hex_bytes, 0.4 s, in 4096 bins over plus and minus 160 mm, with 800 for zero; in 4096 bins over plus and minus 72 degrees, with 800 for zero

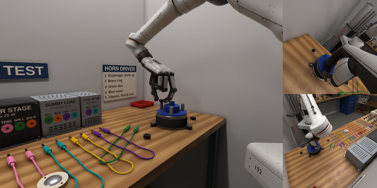R 95 121 726, 1 100 1, 83 0 -56, 32, tips 22 40 176, 34 93 178, 9 93 178, -14 58 93, -31 56 82. Base. Camera 1038, 0 14 99, 100 0 0

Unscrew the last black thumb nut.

7FD8037FB8037FECFFC3780080080080080080080080080080080080080A7F2823800800800
